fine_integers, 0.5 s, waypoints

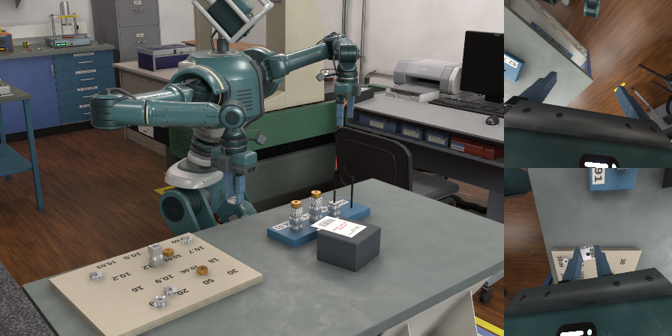R 271 -435 140, 0 -1 -100, 97 -24 0, 24. L 381 169 210, 0 0 -100, 0 100 0, 110. Base. Camera 879 -1665 678, -39 86 -32, 91 41 -1
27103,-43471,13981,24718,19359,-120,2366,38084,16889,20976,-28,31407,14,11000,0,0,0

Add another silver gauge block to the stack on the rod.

39012,-28526,16021,25771,17968,-15,1939,38094,16892,20962,-26,31412,4,11000,-8,-14,-1
